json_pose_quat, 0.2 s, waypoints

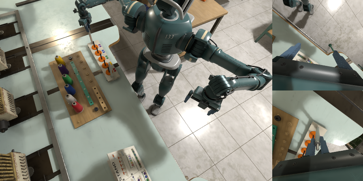R 107 -613 179, 0 1 -100, -97 -25 0, 17. L 362 359 385, 0 0 -100, 0 100 0, 110. Base. Camera 759 238 1068, -40 -23 -89, -54 84 3
{"right": {"position": [0.107, -0.613, 0.179], "rotation": [0.003, -0.790, 0.613, 0.003], "gripper": 0.017}, "left": {"position": [0.362, 0.359, 0.385], "rotation": [0.000, 0.000, -1.000, 0.001], "gripper": 0.110}, "base": [0.000, 0.000, 0.000]}

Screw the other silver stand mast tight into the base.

{"right": {"position": [0.106, -0.615, 0.179], "rotation": [0.002, -0.609, 0.793, -0.002], "gripper": 0.000}}
